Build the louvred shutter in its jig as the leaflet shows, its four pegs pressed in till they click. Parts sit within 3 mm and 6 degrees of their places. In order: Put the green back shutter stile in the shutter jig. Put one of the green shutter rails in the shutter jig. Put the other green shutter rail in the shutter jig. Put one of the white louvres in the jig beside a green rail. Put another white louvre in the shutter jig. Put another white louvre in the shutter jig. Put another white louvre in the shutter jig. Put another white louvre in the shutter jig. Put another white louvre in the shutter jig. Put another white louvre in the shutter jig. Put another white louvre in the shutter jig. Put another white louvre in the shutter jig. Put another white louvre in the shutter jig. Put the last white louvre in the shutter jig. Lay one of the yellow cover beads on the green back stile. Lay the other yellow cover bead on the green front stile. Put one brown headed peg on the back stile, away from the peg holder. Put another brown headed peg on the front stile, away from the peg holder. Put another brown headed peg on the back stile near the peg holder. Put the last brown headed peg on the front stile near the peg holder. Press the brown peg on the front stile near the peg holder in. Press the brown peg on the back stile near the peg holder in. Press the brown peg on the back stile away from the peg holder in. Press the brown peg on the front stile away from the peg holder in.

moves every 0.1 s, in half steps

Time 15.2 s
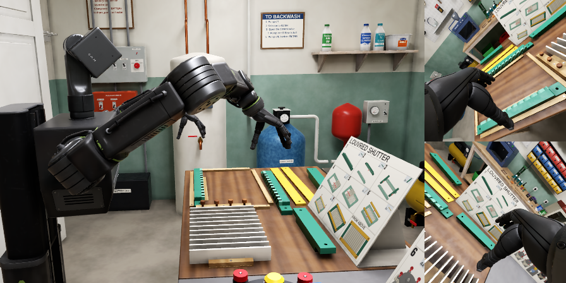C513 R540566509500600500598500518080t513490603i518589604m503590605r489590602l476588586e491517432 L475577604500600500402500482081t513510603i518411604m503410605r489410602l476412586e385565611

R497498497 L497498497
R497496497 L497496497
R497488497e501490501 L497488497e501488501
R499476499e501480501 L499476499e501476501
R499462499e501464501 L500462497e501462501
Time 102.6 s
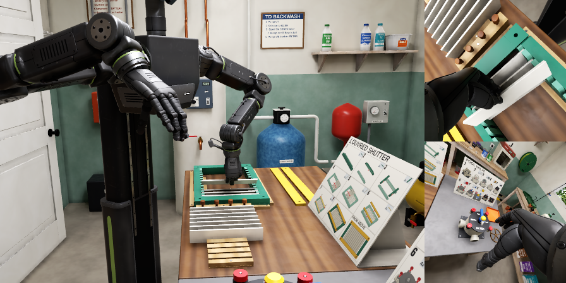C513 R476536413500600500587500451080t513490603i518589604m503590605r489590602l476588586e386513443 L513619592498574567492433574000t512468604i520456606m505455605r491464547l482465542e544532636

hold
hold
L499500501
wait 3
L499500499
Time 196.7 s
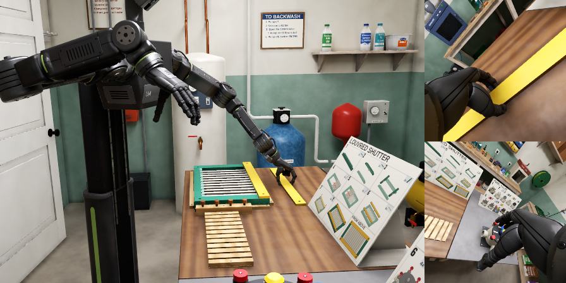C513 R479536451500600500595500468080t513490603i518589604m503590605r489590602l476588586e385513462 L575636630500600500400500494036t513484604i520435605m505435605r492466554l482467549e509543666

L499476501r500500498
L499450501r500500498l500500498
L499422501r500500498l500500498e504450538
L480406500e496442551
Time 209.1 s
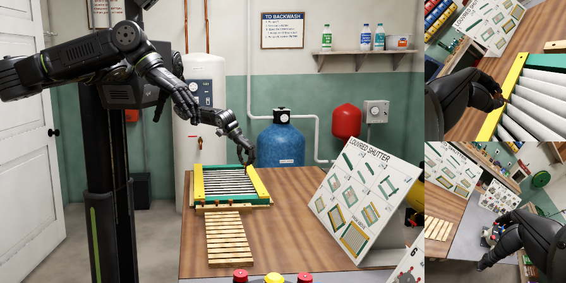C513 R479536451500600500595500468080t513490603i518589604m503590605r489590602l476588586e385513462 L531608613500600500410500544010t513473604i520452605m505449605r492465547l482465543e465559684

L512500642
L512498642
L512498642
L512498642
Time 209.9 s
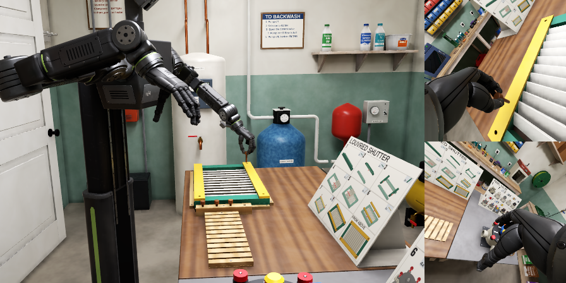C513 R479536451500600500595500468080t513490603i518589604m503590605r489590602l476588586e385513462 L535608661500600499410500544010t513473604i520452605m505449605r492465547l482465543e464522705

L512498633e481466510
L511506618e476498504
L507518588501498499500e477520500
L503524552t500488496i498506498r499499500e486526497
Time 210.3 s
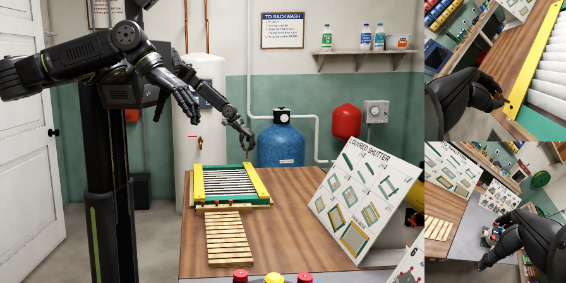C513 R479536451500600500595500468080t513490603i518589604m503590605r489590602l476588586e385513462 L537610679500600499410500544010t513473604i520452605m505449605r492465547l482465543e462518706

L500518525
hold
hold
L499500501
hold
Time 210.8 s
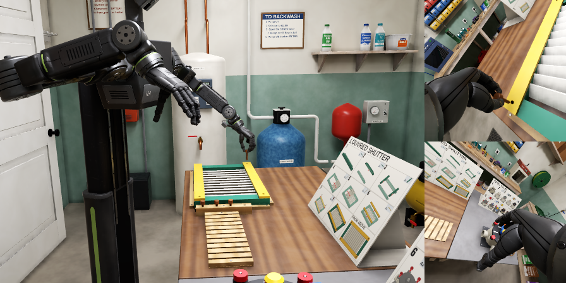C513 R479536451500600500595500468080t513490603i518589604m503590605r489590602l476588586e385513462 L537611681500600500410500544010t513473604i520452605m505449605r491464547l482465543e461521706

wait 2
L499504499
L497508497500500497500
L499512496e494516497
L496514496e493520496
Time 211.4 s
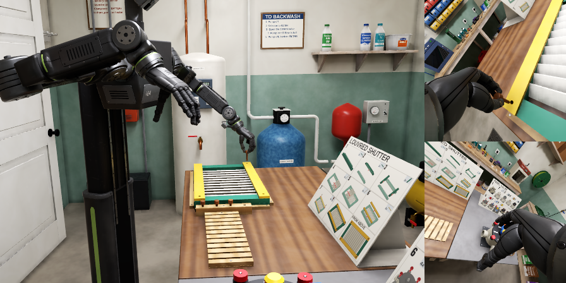C513 R479536451500600500595500468080t513490603i518589604m503590605r489590602l476588586e385513462 L537612681501600500410501544010t513473604i520452605m505449605r491464547l482465543e461521705

L497514497499500499500e493522496
L497514500499500499500
L497514500
L500514500
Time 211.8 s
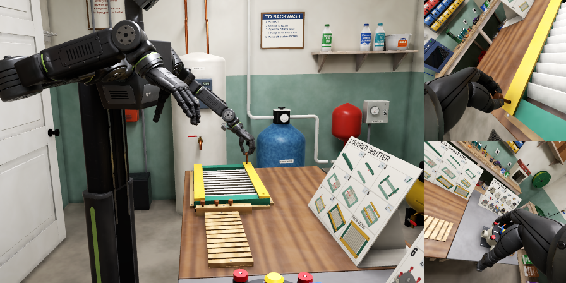C513 R479536451500600500595500468080t513490603i518589604m503590605r489590602l476588586e385513462 L537615680502600499410502544010t513473604i520452605m505449605r491464547l482465543e460525705

L499514499
L500512500
L497512500
L499512501
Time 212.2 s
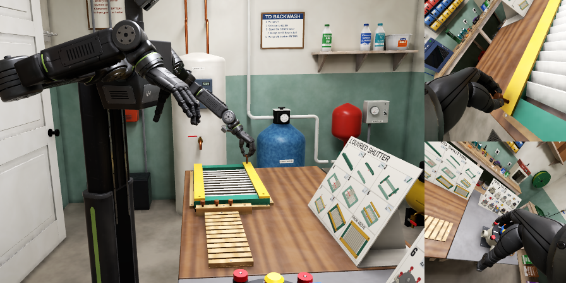C513 R479536451500600500595500468080t513490603i518589604m503590605r489590602l476588586e385513462 L537617680502600499410502544010t513473604i520452605m505449605r491464547l482465543e461526704

L499514501
L499512501
L497514500
hold
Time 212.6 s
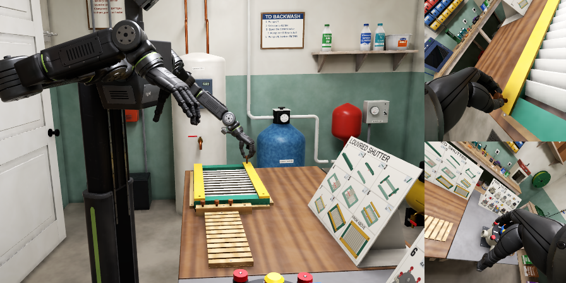C513 R479536451500600500595500468080t513490603i518589604m503590605r489590602l476588586e385513462 L537619680502600499410502544010t513473604i520452605m505449605r491464547l481465543e461529703

Lt499488497
L499498501
hold
hold
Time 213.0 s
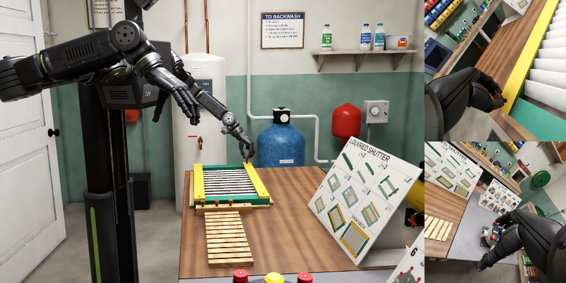C513 R479536451500600500595500468080t513490603i518589604m503590605r489590602l476588586e385513462 L537619680502600499410502544010t512473605i520452605m505449605r491464547l482465543e461529703

hold
hold
hold
Lt500494498i500503499m500504498
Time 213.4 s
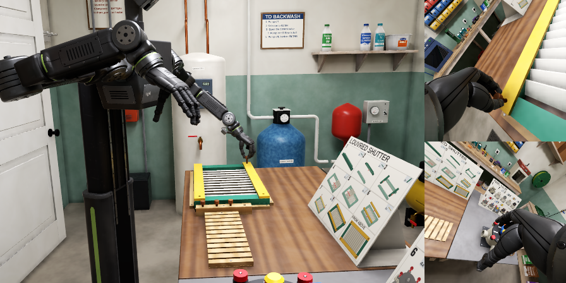C513 R479536451500600500595500468080t513490603i518589604m503590605r489590602l476588586e385513462 L537619680502600499410502544010t512473605i520452605m505449605r491464547l482465543e461528704

Lt501500500i500500501m500501500
Lt500501500i500499500m500499500
Lt500501500i500498500m500498500
Lt500502500i500497500m500497500
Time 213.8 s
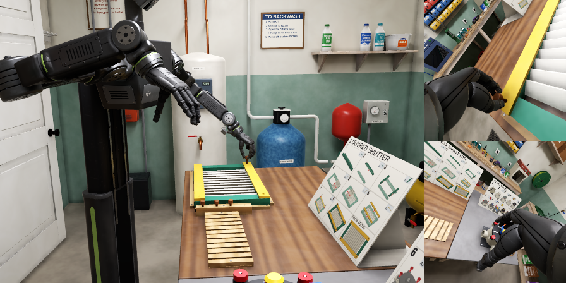C513 R479536451500600500595500468080t513490603i518589604m503590605r489590602l476588586e385513462 L537619680502600499410502544013t512475605i520451605m505448605r491464547l482465543e461528704

Lt500503500i500497500m500497500
Lt500506500i500491500m500493500r500502502l500502502
Lm500495500r500501503l500501502
Lt501503500r500502506l501502504
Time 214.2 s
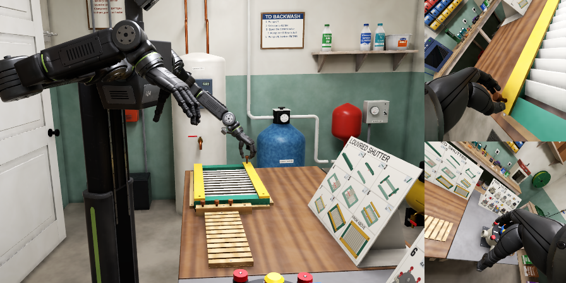C513 R479536451500600500595500468080t513490603i518589604m503590605r489590602l476588586e385513462 L537619680502600499410502544026t512481605i520442605m505441605r491465549l481466545e461529703

hold
Lr500500503l500500501
Lr500500502l500500501
L499486501l500500501
L497464500t500499500r500500502
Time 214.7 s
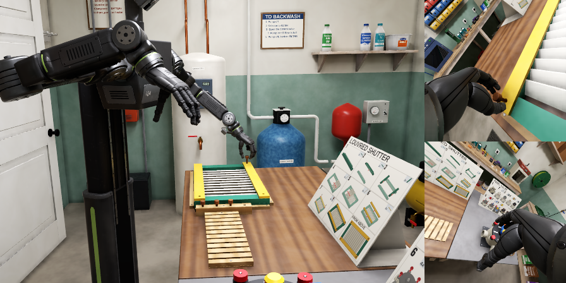C513 R479536451500600500595500468080t513490603i518589604m503590605r489590602l476588586e385513462 L537619680502600499410502544027t512481605i520441605m505441605r491466554l482467547e461528704

L495450480500502500500l500500501e480478508
L487448446500508500500l500500501e462506501
L482460412500512500500l501500501e446548488
L477476386500514500500l501500501e455566479
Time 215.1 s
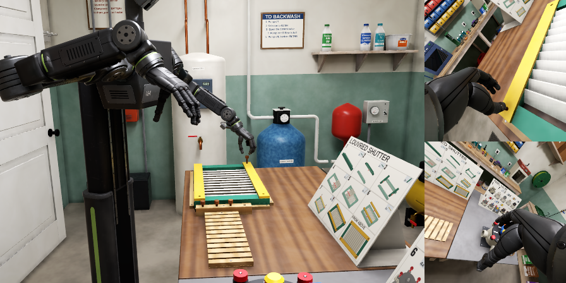C513 R479536451500600500595500468080t513490603i518589604m503590605r489590602l476588586e385513462 L536612674501600499412502547027t513480605i520441605m505441605r491466555l482467549e456528704

L475490371500516500500
L474496364500518500500l500500501
L473500362500518500500
L473500362500518500500
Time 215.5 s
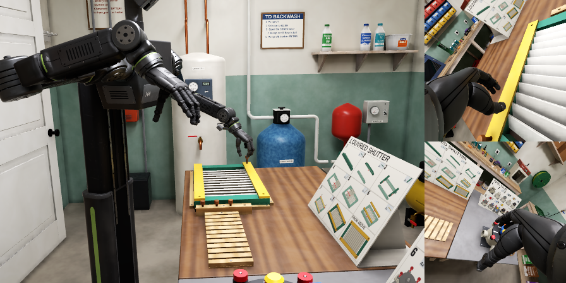C513 R479536451500600500595500468080t513490603i518589604m503590605r489590602l476588586e385513462 L532610653501600500416501554027t513480605i520441605m505441605r491466555l482467550e452539700

L471500361499518501500
L471498361499518501500
L471498361499518501500
L473498362500518500500
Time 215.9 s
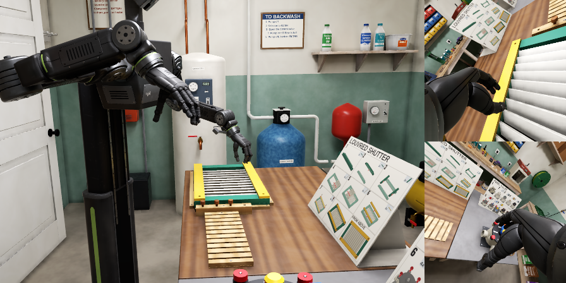C513 R479536451500600500595500468080t513490603i518589604m503590605r489590602l476588586e385513462 L527610630501600500422501562027t513480605i520441605m505441605r491466555l482467550e454551692

L473500362500518500500
L473500362499518499500
L471500361497518500500
L471498361497520500500
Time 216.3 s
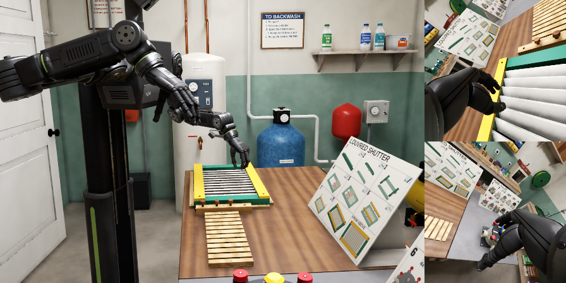C513 R479536451500600500595500468080t513490603i518589604m503590605r489590602l476588586e385513462 L523611607501600500428501570027t513480605i520441605m505441605r491466555l482467550e457563680

L471498364499520501500e524566401
L471498364500518500500e523560397
L471498364500518500500e523552392
L473498362500518500500
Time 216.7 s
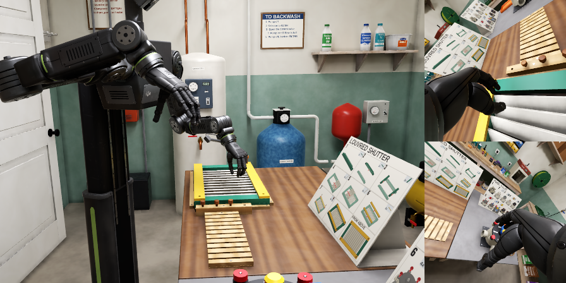C513 R479536451500600500595500468080t513490603i518589604m503590605r489590602l476588586e385513462 L519611588500600500435500576027t513480605i520441605m505441605r491466555l482467550e461573664

L474508367499518501500
L474526372499516501500
L475546391
L480566416
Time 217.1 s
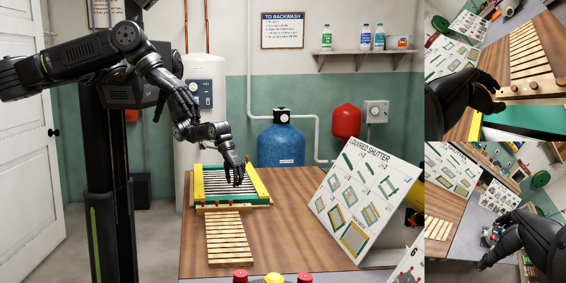C513 R479536450500600500595500468080t513490603i518589604m503590605r489590602l476588586e385513462 L515614563500600500443499582027t513480605i520441605m505441605r491466555l482467550e465579647

L485572447
L492566474499502499500
L496548493
L499528501
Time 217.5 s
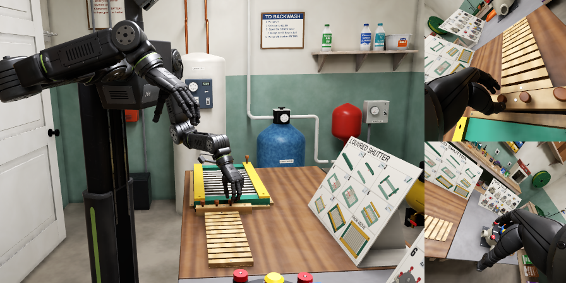C513 R479536450500600500595500468080t513490603i518589604m503590605r489590602l476588586e385513462 L513625556500600500444500583027t513480605i520441605m505441605r491466555l482467550e463580641

hold
hold
hold
hold
Lt500494500i500506500m500505500
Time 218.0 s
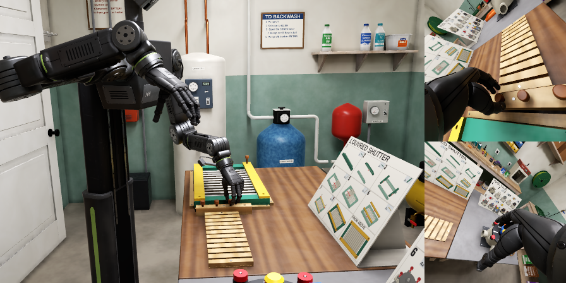C513 R479536450500600500595500468080t513490603i518589604m503590605r489590602l476588586e385513462 L513626556500600500444500583027t513480605i520441605m505441605r491466555l482467550e463580641

hold
Lt500494500i500506500m500505500
Lt500494500i500506500m500506500
Lt500499500i500506500m500505500
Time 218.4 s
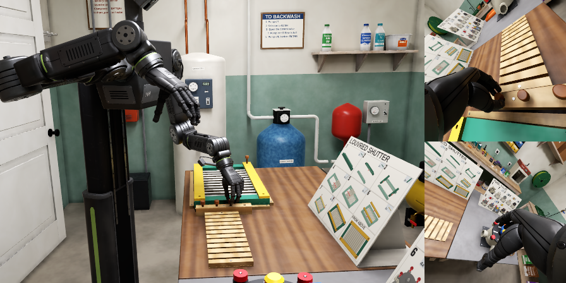C513 R479536450500600500595500468080t513490603i518589604m503590605r489590602l476588586e385513462 L513626556500600500444500583016t513475605i520447606m505446606r491466555l482467550e463580641

Li500506500m500506500
Lt500496499i500502499m500501499
Lt501490498i499502499m500502499
Lt501484496i499503499m500503498r500500497l501500498
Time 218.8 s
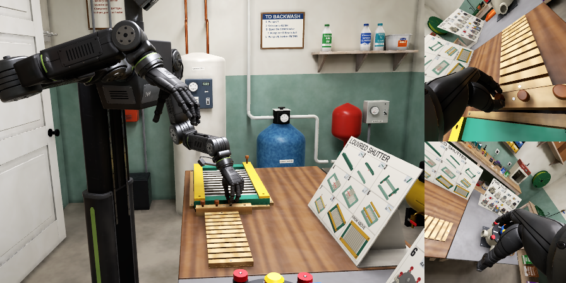C513 R479536450500600500595500468080t513490603i518589604m503590605r489590602l476588586e385513462 L513626556500600500444500583012t513475605i520451606m505449606r491466555l482467550e463580641

Lt501484495i499506498m500506497
L499488501
L499468501r500500498l501500498
L500444500r500500498
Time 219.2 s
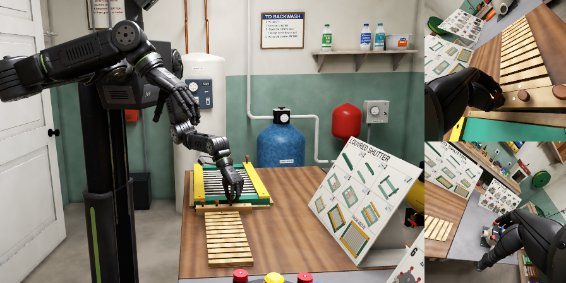C513 R479536451500600500595500468080t513490603i518589604m503590605r489590602l476588586e385513462 L513625556500600500444500583010t512473605i521451606m505449605r491466553l482467548e463580641

L499426501r500500498l500500498
L494420517500498500500
L485422548500494500500i498507497m500507497r500500498l500500498
L476440582499490501500
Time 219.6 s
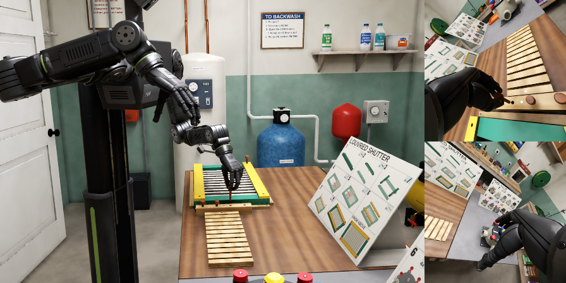C513 R479536450500600500595500468080t513490603i518589604m503590605r489590602l476588586e385513462 L512613558500600500444500583010t513472605i521450606m505449605r491466551l482467545e464579643

L465462611499486501500
L461484629500484500500t502487496r500499498l500499499
L458494638500484500500
L459498639500484500500
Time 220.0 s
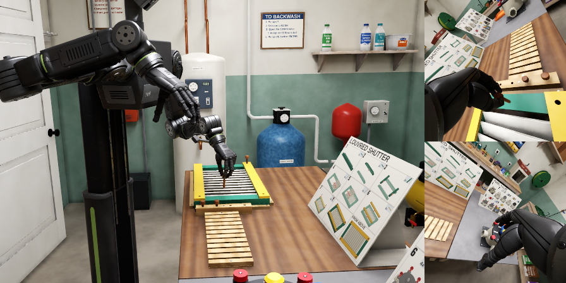C513 R479536451500600500595500468080t513490603i518589604m503590605r489590602l476588586e385513462 L507608577500600499437501578010t513473605i520450605m505449605r492466548l482466544e455576660

L456500639501484501500
L456500639501482501500r500499499l500499499
L458500641503482500500
L458500641501482499500
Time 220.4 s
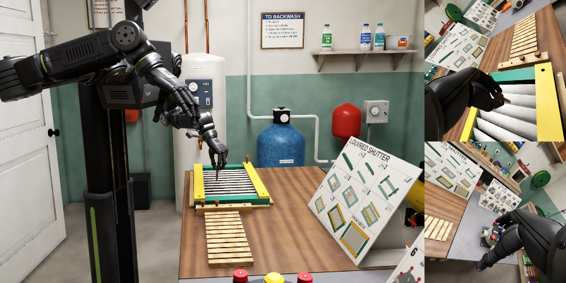C513 R479536450500600500595500468080t513490603i518589604m503590605r489590602l476588586e385513462 L501608596500600499431500572010t513473605i520450605m505449605r492465548l482465543e444563680

L459500639501484499500
L458500638500484500500
L458500638501484501500e429370568
L462500628501484501500e434380550
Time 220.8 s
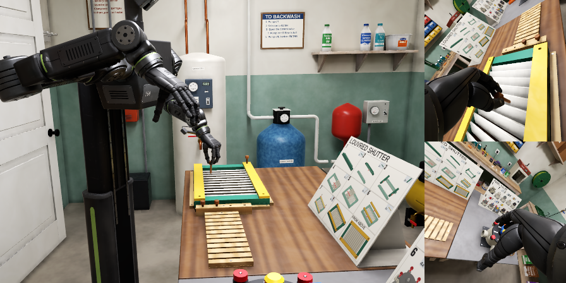C513 R479536451500600500595500468080t513490603i518589604m503590605r489590602l476588586e385513462 L494608621500600499423501564010t513473605i520450605m505449605r492464547l482465543e433543695

L468502608503486500500e400430500
L474502589503488500500e358486439
L479502576501490499500e342524397
L476500582501490499500e348532374
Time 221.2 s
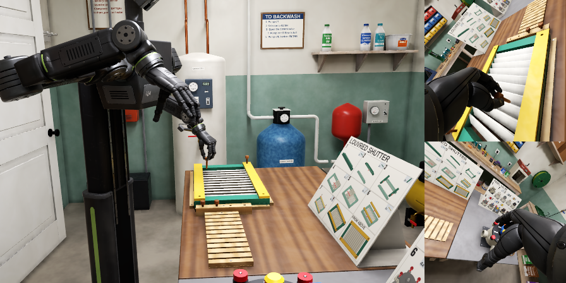C513 R479536451500600500595500468080t513490603i518589604m503590605r489590602l476588586e385513462 L490608636499600499419500559010t513473605i520450605m505449605r492464547l482465543e415536690

L469500600501488499500e371526369
L462500620501486499500e397516379
L459500634500484500500e425510402
L459500636500482500500e452504430
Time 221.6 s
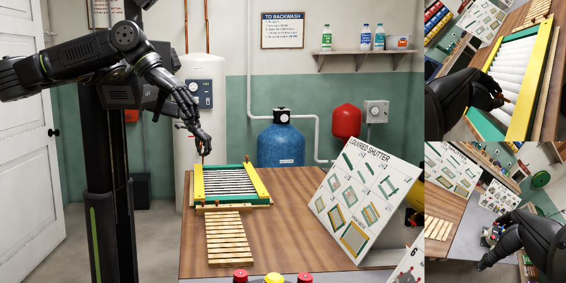C513 R478536450500600500595500468080t513490603i518589604m503590605r489590602l476588586e385513462 L484608654500600499415500553010t513473605i520450605m505449605r492464547l482465543e396539672

L461500635500482500500e473502454
L465506620501484499500e486508469
L474520589e497512483
L485528556503494500500e503516492
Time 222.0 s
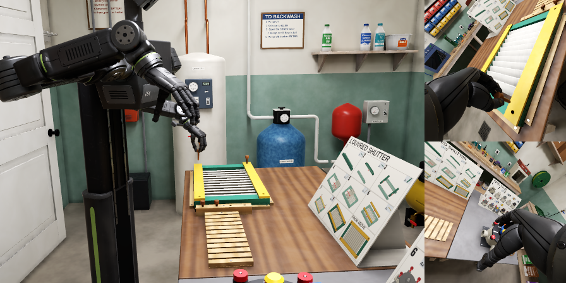C513 R478536451500600500595500468080t513490603i518589604m503590605r489590602l476588586e385513462 L478608673501600499411501545010t513473605i520450605m505449605r492464547l482465543e393540665

L494522528
L500512511501498501500
hold
hold
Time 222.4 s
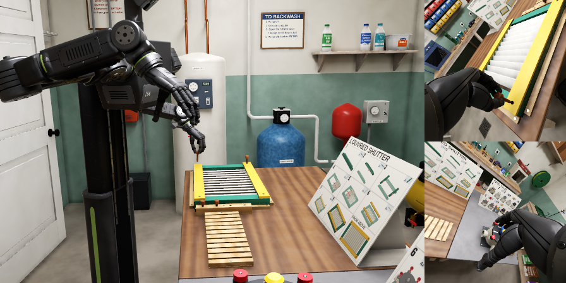C513 R479536451500600500595500468080t513490603i518589604m503590605r489590602l476588586e385513462 L477611677500600500410500544010t513473605i520450605m505449605r492464547l482465543e393542665

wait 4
L501502501
hold
hold
L501500501
hold
hold
L501502501
L500508500500500497500
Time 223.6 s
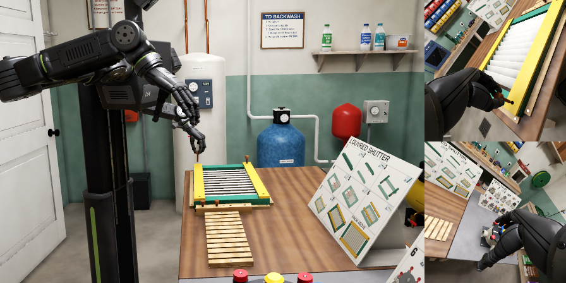C513 R478536451500600500595500468080t513490603i518589604m503590605r489590602l476588586e385513462 L477611677500600500410500544010t513473605i520450605m505449605r492464547l482465543e394542665

L500512500500500494500
L497516500500500492500
L499516501
L499516501
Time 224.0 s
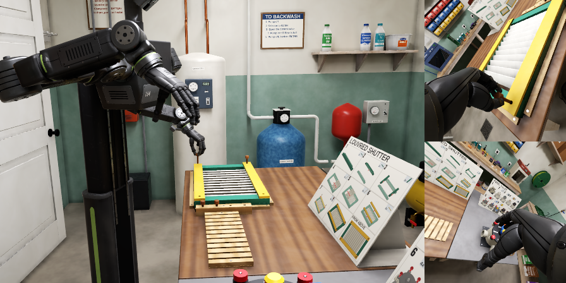C513 R478536451500600500595500468080t513490603i518589604m503590605r489590602l476588586e385513462 L477614677504600500410504544010t513473605i520450605m505449605r492464547l482465543e393543663

L501514501
L501514501
L501514501
L500512500
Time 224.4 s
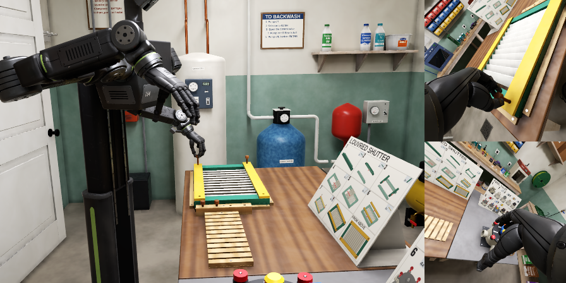C513 R478536451500600500595500468080t513490603i518589604m503590605r489590602l476588586e385513462 L477616677504600500410504544010t513473605i520450605m505449605r492464547l482465543e394544663

L500512500
L499514501
L500514503
L501516501
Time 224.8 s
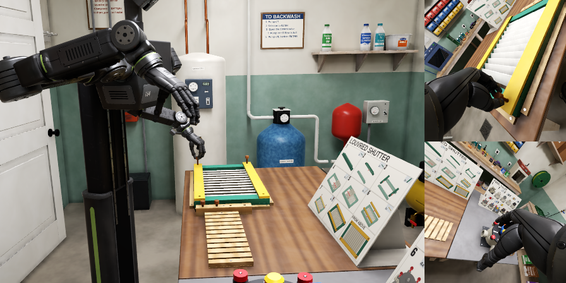C513 R478536451500600500595500468080t513490603i518589604m503590605r489590602l476588586e385513462 L477618677504600500410504544010t513473605i520450605m505449605r492464547l482465543e394545662

L501516501
L501514501
hold
hold
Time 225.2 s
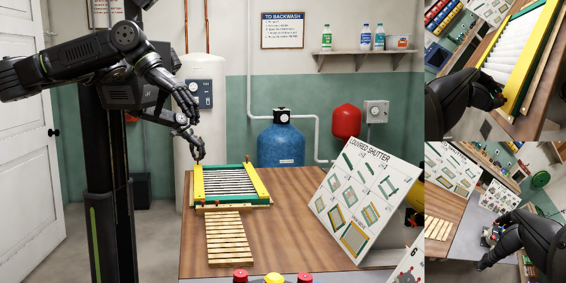C513 R478536451500600500595500468080t513490603i518589604m503590605r489590602l476588586e385513462 L477620677504600500410504544010t513473605i520451605m505449605r492464547l482465543e395546662

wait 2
Lt500493498i499503499m500503499
Lt499500500i500501500m500501500
L500502500t500501500i500499500m500499500
Lt500501500i500498500m500498500
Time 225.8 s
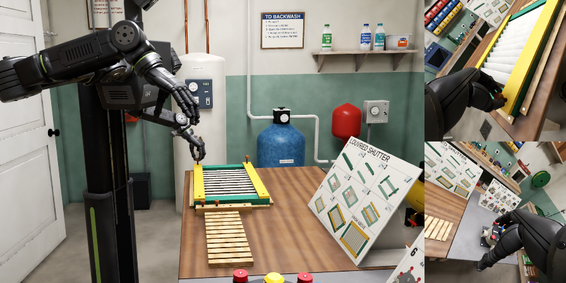C513 R478536451500600500595500468080t513490603i518589604m503590605r489590602l476588586e385513462 L477620677504600500410504544013t513475605i521449605m505448605r492464547l482465543e395546662

Lt500502500i500497500m500497500
Lt500502500i500497500m500497500
Lt500507500i500493500m500493500r500500501l500501502
L501500501t500505500m500495500r500501505l501502503
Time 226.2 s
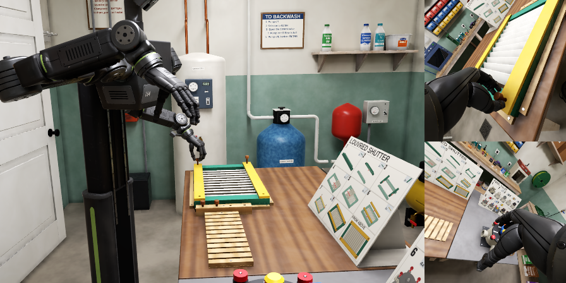C513 R478536451500600500595500468080t513490603i518589604m503590605r489590602l476588586e385513462 L477620677504600500410504544022t512479605i520444605m505443605r492465548l482465544e395546662

Ll501502505
Lt500501499r500501503l500500503
Lr500500502l500500503
Lr500500502
L501488501
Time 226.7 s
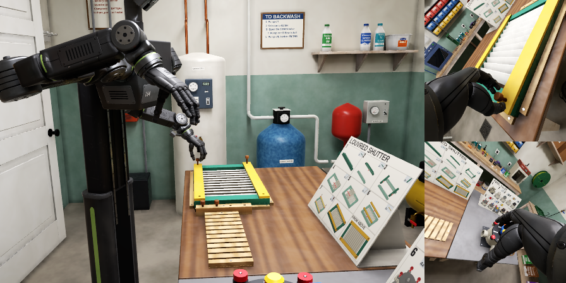C513 R479536451500600500595500468080t513490603i518589604m503590605r489590602l476588586e385513462 L477620677504600500410504544027t512481604i520441605m505441606r492466553l482467548e395546662

L501466501r500500502l500500501
L507450485500502500500
L522450454500506500500
L537462420500510500500
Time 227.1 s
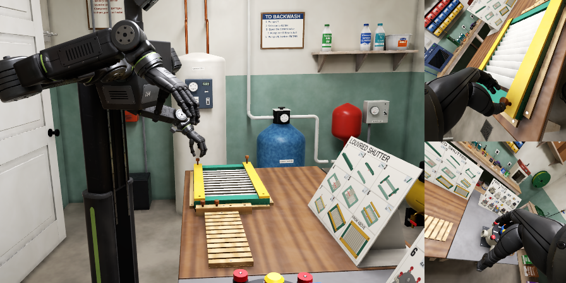C513 R478536451500600500595500468080t513490603i518589604m503590605r489590602l476588586e385513462 L478615676504600500410504544027t512481604i520441605m505441606r492466555l482467549e393543663

L550478393500512500500l501500501
L557490381500514500500e523546478
L560496375499514501500r500501501e533560471
L559498374499516501500e540564470
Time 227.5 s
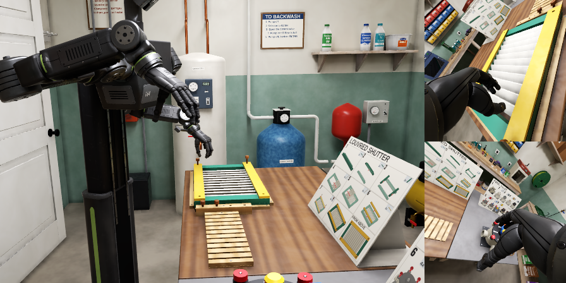C513 R478536451500600500595500468080t513490603i518589604m503590605r489590602l476588586e385513462 L486611656504600500414503551027t512481604i520441605m505441606r492466555l482467550e396549660

L557498372499516501500e548556492
L553498371499516501500e555546517
L549498369499516501500e564540535
L542498368499518501500e572542534
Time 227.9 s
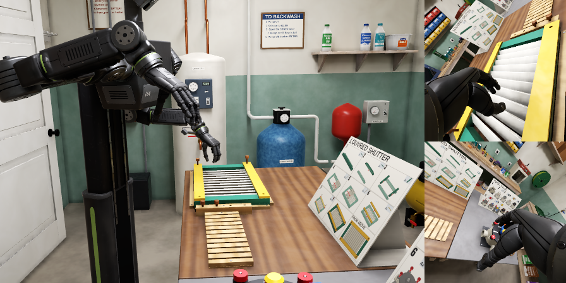C513 R479536450500600500595500468080t513490603i518589604m503590605r489590602l476588586e385513462 L494611638503600500418502558027t512481604i520441605m505441606r492467556l482467550e404558660

L535500366499518501500e576546521
L531500365500518500500e576554499
L526500363499518501500e579556484
L521500363499520501500e580556470
